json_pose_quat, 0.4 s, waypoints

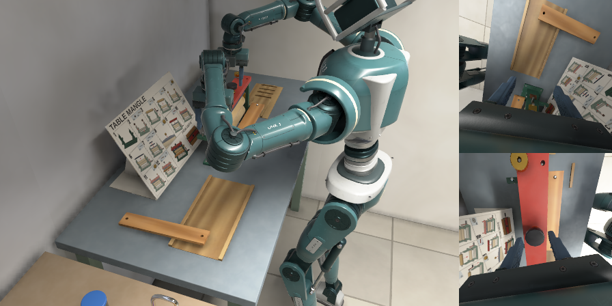R 471 24 281, 0 1 -100, -90 -44 0, 50. L 345 310 290, 1 1 -100, 93 37 1, 76. Base. Camera -259 1109 952, 45 -66 -61, -83 -56 0
{"right": {"position": [0.471, 0.024, 0.281], "rotation": [0.003, -0.850, 0.528, 0.001], "gripper": 0.050}, "left": {"position": [0.345, 0.310, 0.290], "rotation": [0.001, 0.561, 0.828, 0.005], "gripper": 0.076}, "base": [0.000, 0.000, 0.000]}

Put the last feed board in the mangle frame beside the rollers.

{"right": {"position": [0.445, -0.036, 0.312], "rotation": [0.004, -0.887, 0.462, 0.001]}, "left": {"position": [0.382, 0.383, 0.227], "rotation": [-0.004, 0.359, 0.933, 0.017]}}
